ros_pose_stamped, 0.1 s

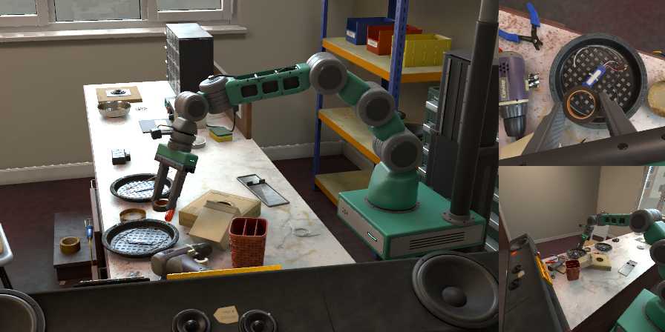R 725 -46 119, 35 15 -93, 48 -88 3, 49. Camera 1007 1463 830, -30 -88 -37, -95 32 1
pose: {position: {x: 0.7251, y: -0.0462, z: 0.1187}, orientation: {x: -0.950, y: -0.245, z: -0.190, w: 0.031}}
gripper: {position: 0.0492}

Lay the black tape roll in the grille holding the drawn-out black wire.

pose: {position: {x: 0.7515, y: -0.0786, z: 0.0866}, orientation: {x: -0.955, y: -0.224, z: -0.194, w: 0.025}}
gripper: {position: 0.0394}
